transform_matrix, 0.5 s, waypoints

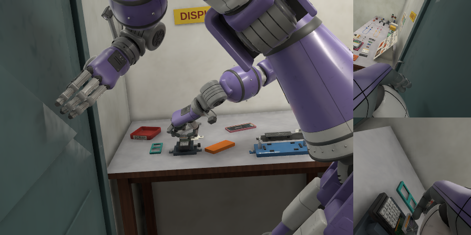R 389 -318 46, 14 -48 -87, 99 14 8, 13, tips 18 27 107, 18 65 108, 6 44 65, -10 42 58. L 459 302 362, 80 23 -55, 32 -95 7, 96, tips 15 12 123, 21 -106 124, 4 -106 125, -13 -107 122. Base. Camera 27 1064 545, 25 -92 -29, -97 -24 -9
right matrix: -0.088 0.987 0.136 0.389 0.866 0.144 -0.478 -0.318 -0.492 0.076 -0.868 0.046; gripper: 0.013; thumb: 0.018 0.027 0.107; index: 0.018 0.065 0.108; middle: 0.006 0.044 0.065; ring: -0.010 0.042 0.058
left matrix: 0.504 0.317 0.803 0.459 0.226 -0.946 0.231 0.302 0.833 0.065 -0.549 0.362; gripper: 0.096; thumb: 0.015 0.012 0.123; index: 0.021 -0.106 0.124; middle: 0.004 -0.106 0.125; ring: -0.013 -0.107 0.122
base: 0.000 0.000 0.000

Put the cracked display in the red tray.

right matrix: 0.317 0.944 -0.086 0.475 0.851 -0.324 -0.414 -0.381 -0.419 0.058 -0.906 0.060; gripper: 0.000; thumb: 0.018 0.031 0.105; index: 0.019 0.058 0.105; middle: 0.006 0.044 0.064; ring: -0.010 0.043 0.057
left matrix: 0.504 0.317 0.803 0.459 0.226 -0.946 0.231 0.302 0.833 0.065 -0.549 0.361
